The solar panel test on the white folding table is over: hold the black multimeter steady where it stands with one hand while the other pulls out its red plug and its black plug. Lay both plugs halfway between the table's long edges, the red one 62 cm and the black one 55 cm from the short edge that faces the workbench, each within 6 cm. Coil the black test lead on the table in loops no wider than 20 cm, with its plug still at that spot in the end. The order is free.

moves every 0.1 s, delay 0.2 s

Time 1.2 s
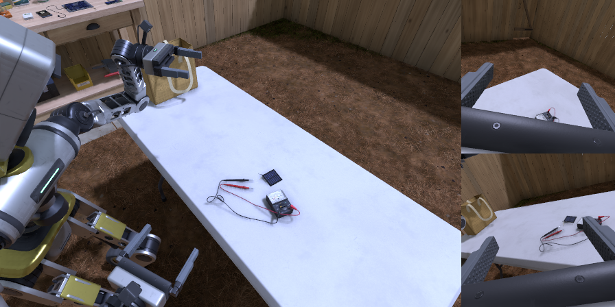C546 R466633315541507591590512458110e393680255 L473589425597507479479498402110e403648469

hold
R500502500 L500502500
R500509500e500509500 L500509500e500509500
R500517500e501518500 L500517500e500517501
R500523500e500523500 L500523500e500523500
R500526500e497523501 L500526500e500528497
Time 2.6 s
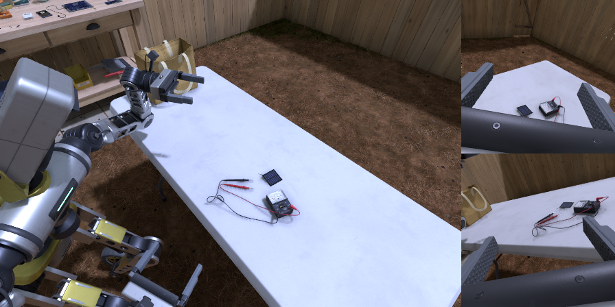C546 R466655315541507591590512458110e393702255 L473611425597507479479498402110e403670469

hold
hold
hold
R500500500
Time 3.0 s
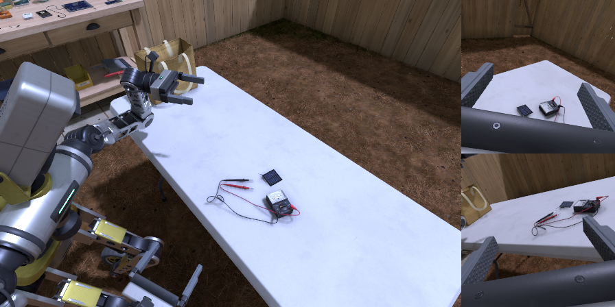C546 R466655315541507591590511458110e393702255 L473611425597507479479498402110e403670469

R501497502501500500500
R501492506504499499500e504500502
R502487510507498497500e505499503
R503482514510497497500e508499505
R504476517512496497500e511498506
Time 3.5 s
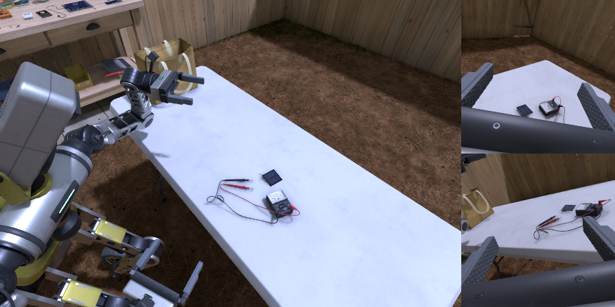C546 R467652317540501592591512460110e394702256 L473611425597507479479498402110e403670469

R505471519515496496500e514498507
R506467520517496496500e515497509
R507464522519496498500e517496510
R508462522521496499500e519495511
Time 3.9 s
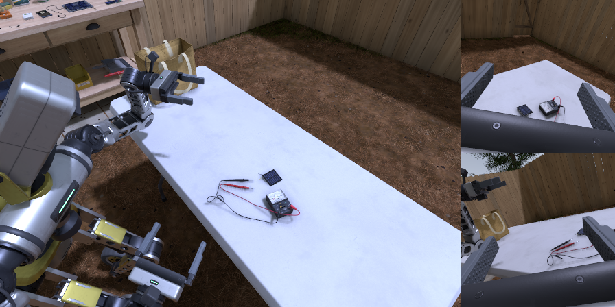C546 R469638327533476591594516470110e400701259 L473611425597507479479498402110e403670469

R510463522522496501500e520494512
R513464523522497504500e522492514
R516466524521498506500e523491515
R519471526520500509500e523489515
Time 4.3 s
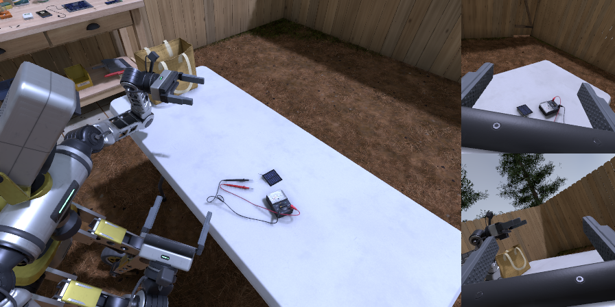C546 R474622337530449580595527482110e410698264 L473611425597507479479498402110e403670469

R523478529518501512500e523487516
R525487532515502515500e523485516
R527496536511503518500
R528506539507505520500e522481516
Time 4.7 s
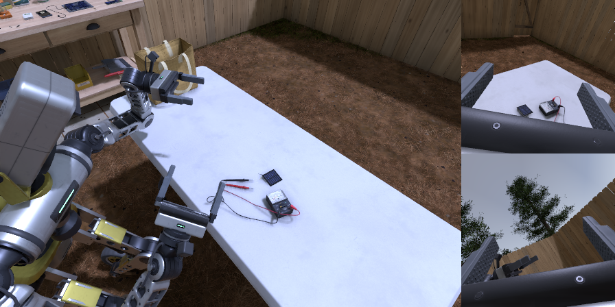C546 R483614348540437567589545490110e420692272 L473611425597507479479498402110e403670469

R528516542502506521500e521479517
R526526543498508521500e520478517
R522535542493509521500e519476516
R518542538489511520500e517476515
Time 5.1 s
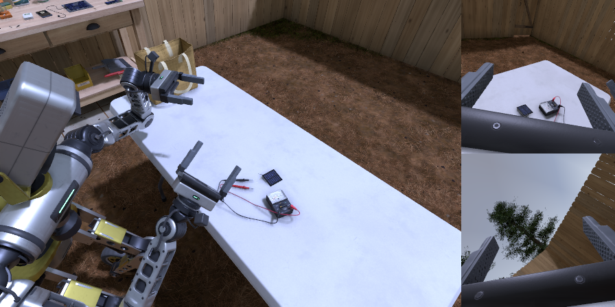C546 R496622369566453559567573483110e429683280 L473611425597507479479498402110e403670469

R515548532486512519500e516475515
R512550525484513517500e514475515
R510550517482514516500e512476515
R507549508480514514500e510477514
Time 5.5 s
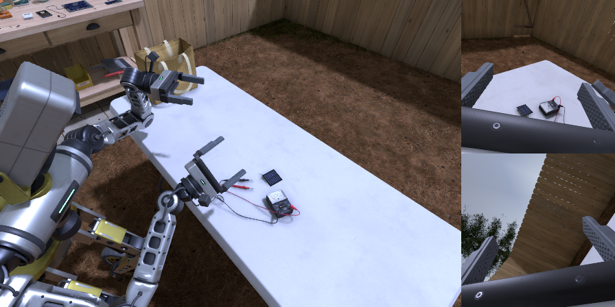C546 R502640381583481553543581460110e436673287 L473611425597507479479498402110e403670469

R504546501480514511500e508479512
R503540494480514509500e507480513
R502534490481513508500e506481511
R501528487483512506500e504485509
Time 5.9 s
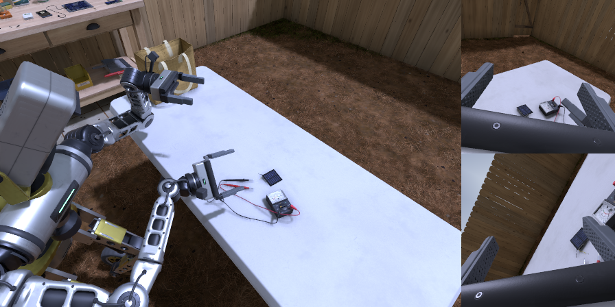C546 R504660382593510535519569431110e440664293 L473611425597507479479498402110e403670469

R500523486485511505500e503487509
R500517486487509504500e502490507
R500512488490508502500e501492505
R500509490493506501500e501493504
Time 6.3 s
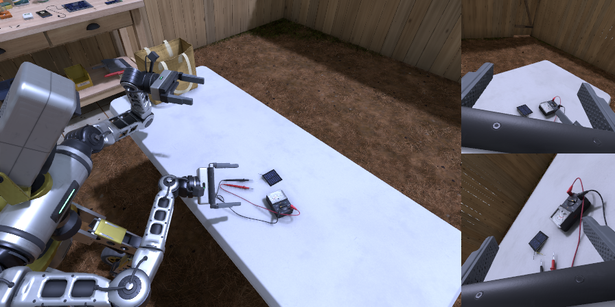C546 R504670376596523515501552415110e441658296 L473611425597507479479498402110e403670469

R499505494496503501500
R499501498498501501500
R500500500
hold
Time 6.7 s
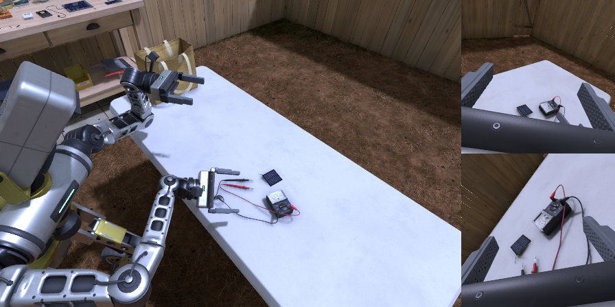C546 R504672373597525508496545411110e441656297 L473611425597507479479498402110e403670469

hold
L506503496503503501500
L512506492507505502500
L517510488511508503500
L520511485513510503500
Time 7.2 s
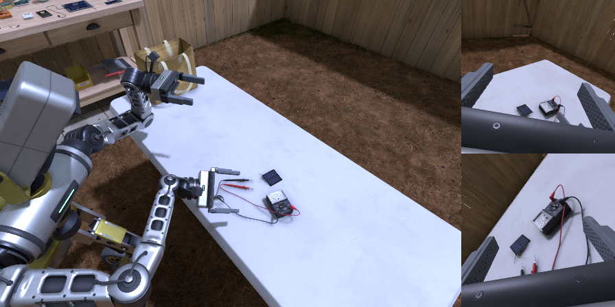C546 R504672373596525508496545411110e441656297 L475612424597509476476501403110e403668469

L521512483514511504500
L521512482514511504500
L521513483514511503500e501472506
L521514485514510503500e513485499
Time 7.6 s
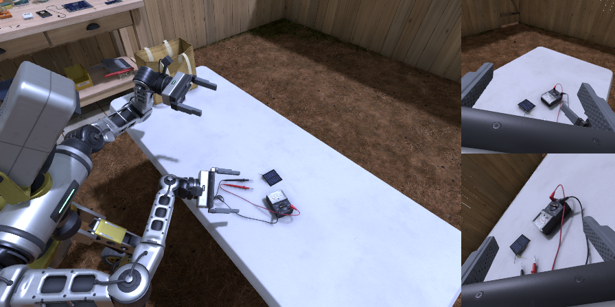C546 R504672373596525508496545411110e441656297 L484617417592520465462518409110e401658473

L520514484514510504500e528498490
L520514482514511504500
L520515481514511504500
L520516482514511504500
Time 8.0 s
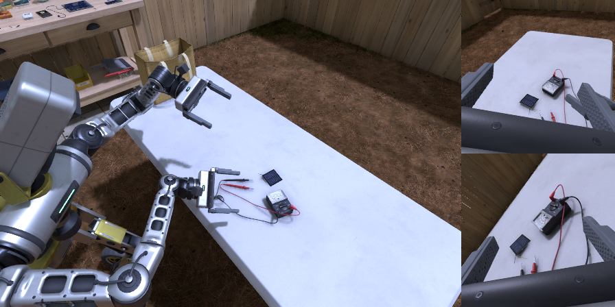C546 R504672373596525508496545411110e441656297 L493623410584533457447533422110e412655469

L519515482514511504500
L519516482514510504500
L519517481513510503500
L519517481513511503500
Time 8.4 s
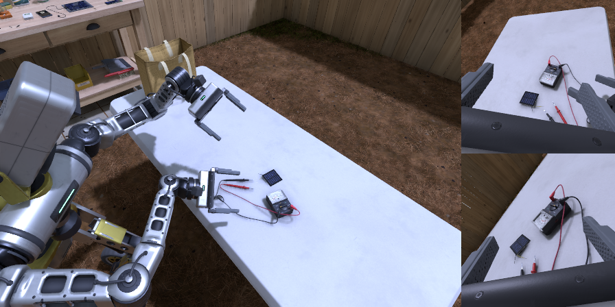C546 R504672373596525508496545411110e441656297 L503631401572550452431545443110e425655461

L518517482514510504500
L518518481514510504500
L518518481514510503500
L518518481514510503500
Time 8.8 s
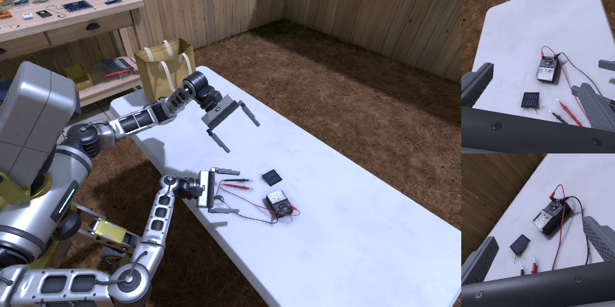C546 R504672373596525508496545411110e441656297 L510637394563562453422550462110e436653451

L517518481514510504500
L517519480513510504500
L517520480513510503500
L517520480514510503500
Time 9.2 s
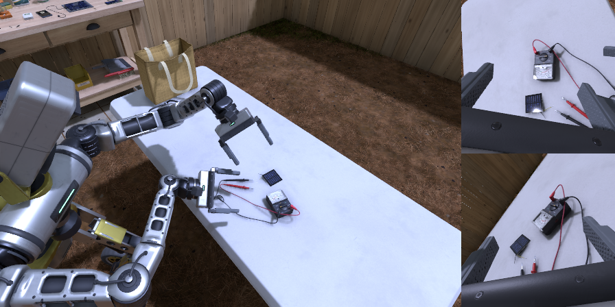C546 R504672373596525508496545411110e441656297 L519647384550576459414551489110e444649440

L517520480514510504500
L517520480514510504500
L517520479514511503500
L516519479513510503500
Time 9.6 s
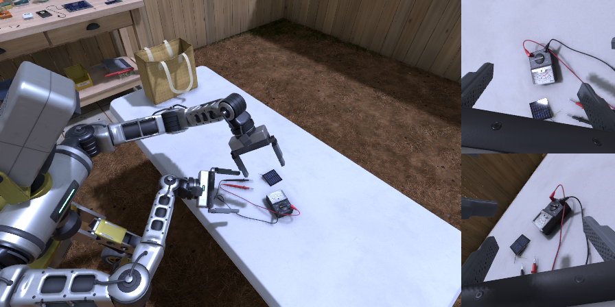C546 R504672373596525508496545411110e441656297 L526656376539587469412545513110e451643425

L513515484510508502500
L509510490507505501500
L505505495504502500500
hold
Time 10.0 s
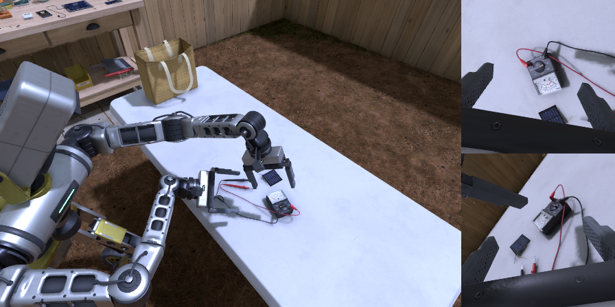C546 R504672373596525508496545411110e441656297 L532662369532592479413538531110e454638410

L500500500500500500500
hold
hold
R507503501500500500460 L501504499500500500460
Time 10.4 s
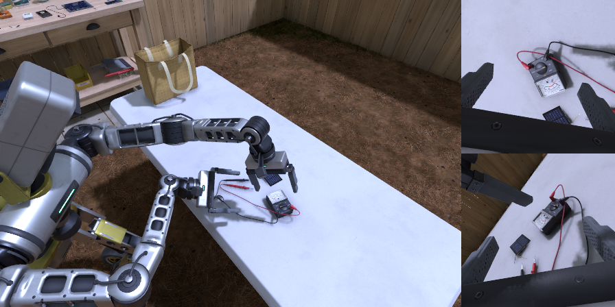C546 R504672373596525508496545411110e441656297 L532663368532592480413537532110e454638409

R514507502500500500460 L502507498501500500460
R521510503500500500460 L503510497501501501460
R526511503500500500460 L502509496501501500460
R528513504500500500460 L502510496501500500460
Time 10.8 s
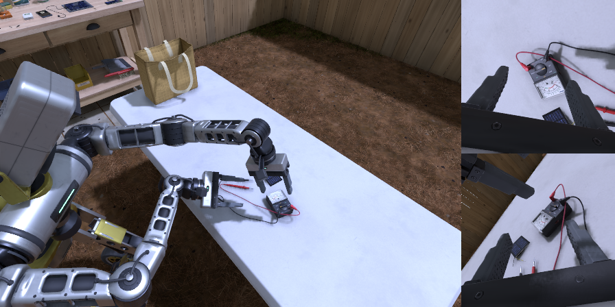C546 R509675374596525508495546411059e441657299 L533665367532593481413537533065e454638407

R527513504500499500469 L503510497502500500485
R526512504 L503510496502501501500
R526512504 L503510496
R525511504500499501500 L502508497501500500500
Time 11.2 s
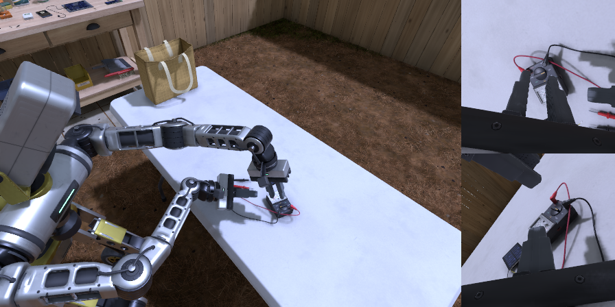C546 R523681376596525508496546411000e440659305 L534670365531594483413535535021e454639404

R524510503 L502507498
R520510502 L501504498501501500500
R514511501
R507512500
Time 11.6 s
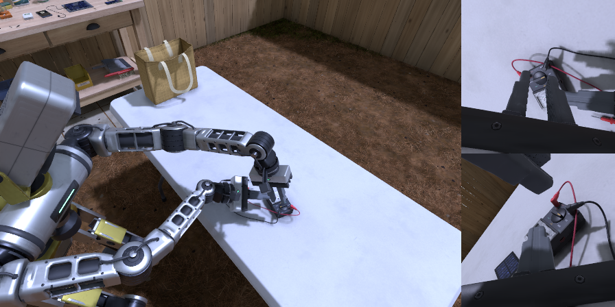C546 R533685377596526509496546411000e438660314 L535673365531594484413535536021e454639402

R501512499
R498514499
R497519499
R496523498
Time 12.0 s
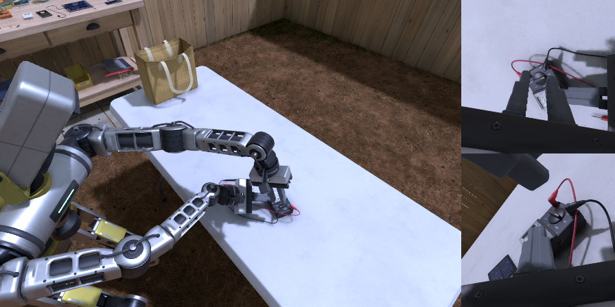C546 R534687377597523509497545411000e436661317 L535672365531594484413535536021e454639402

R496527498
hold
hold
hold
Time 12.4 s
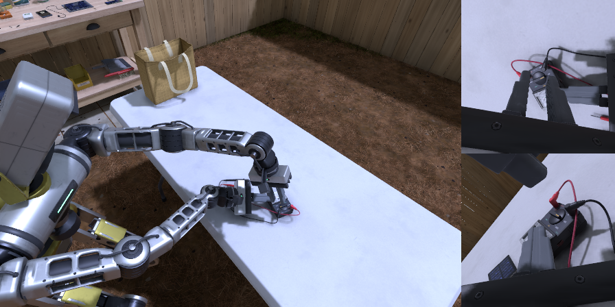C546 R533687377598519509500545411000e436662317 L534672365531594484413535536021e454639402

hold
hold
L504503500
L504504500
hold
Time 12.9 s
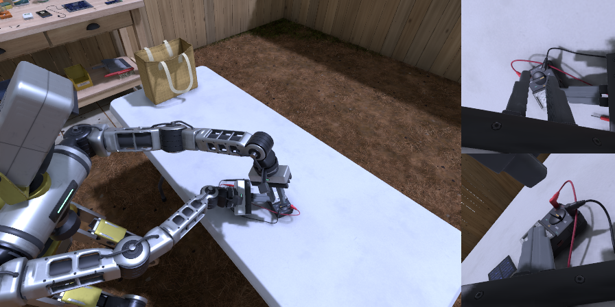C546 R533687377598519510500545411000e436662317 L535672365531594484413535536021e454639401

hold
hold
R496529498 L504510500
R496531498500501510500 L505519500
R496532498 L505525499
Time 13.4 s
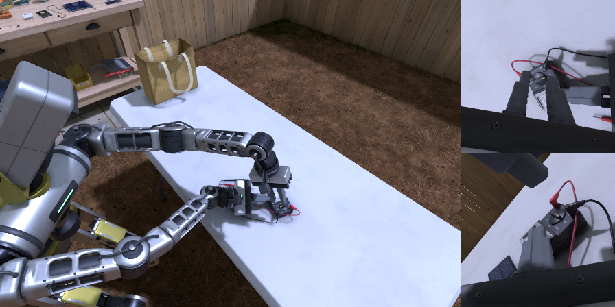C546 R533687377598518510500545411000e436662317 L535674365531594484413535536021e454640401

R496534498501501511500 L505527498
R496535497 L505528498
R496536497501501512500 L506526499
L505521500
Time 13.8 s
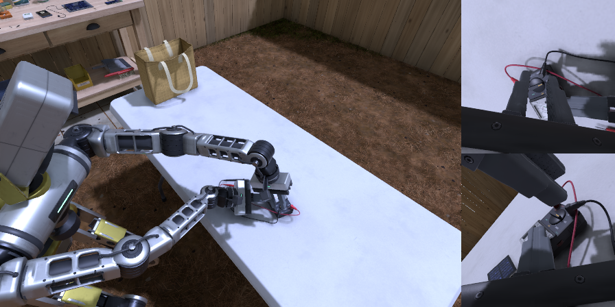C546 R533687377598519509500545411000e436662317 L536683364531594484413535536021e454644400

L504516500
L504510500
L503506500
hold
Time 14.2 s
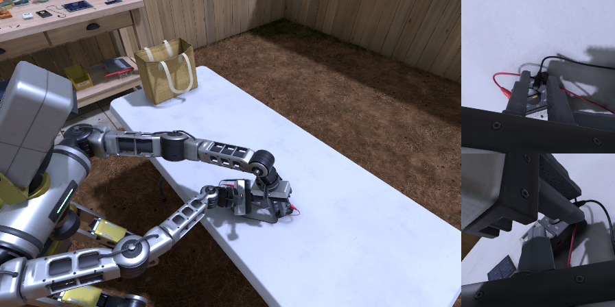C546 R533687377598519509500545410000e436662317 L537690364531594484413535536021e454647399

L503504500500500501478
hold
hold
L504504500
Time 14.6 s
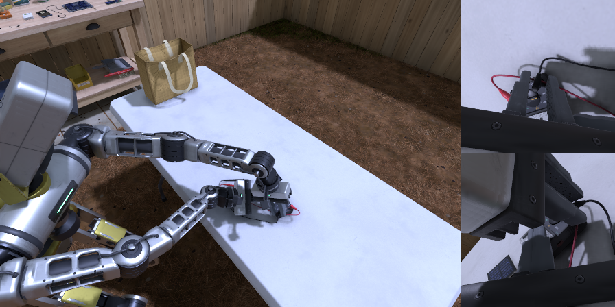C546 R533687377598519510500545411000e436662317 L537690364531594484413534536011e454646398

hold
hold
hold
hold
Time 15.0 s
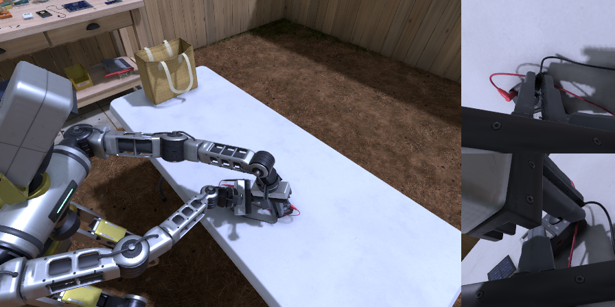C546 R533687377598519510500545411000e436662317 L536690364530594484413534536009e454646398

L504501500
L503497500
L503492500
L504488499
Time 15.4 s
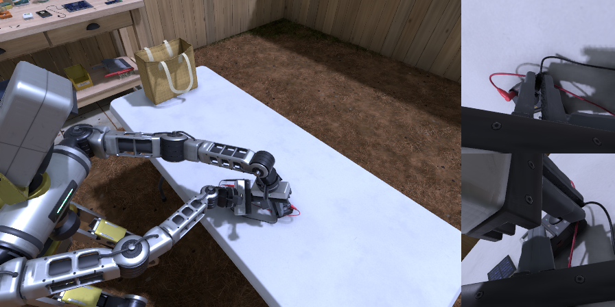C546 R533687377598519510500545410000e436662317 L536689364530594484413533536009e454646399

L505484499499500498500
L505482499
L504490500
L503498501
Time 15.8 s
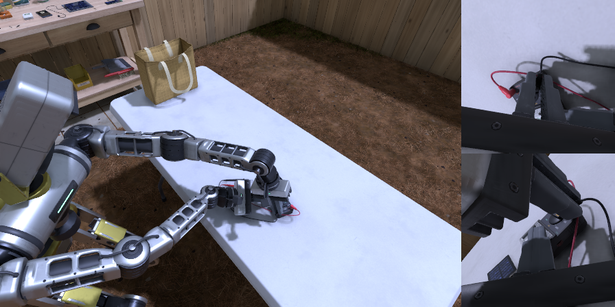C546 R533687377598519510500545411000e436662317 L536683363531594484414535536008e454644399

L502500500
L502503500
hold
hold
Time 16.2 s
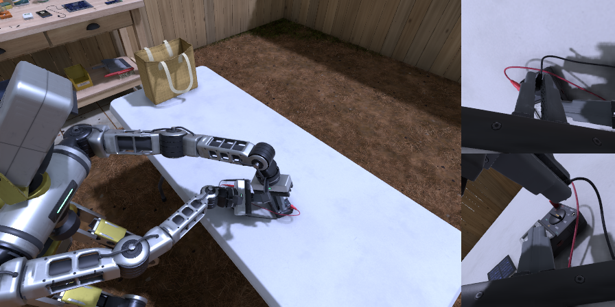C546 R533687377598519510500545411000e436662317 L536681363531594484414535536009e454643399

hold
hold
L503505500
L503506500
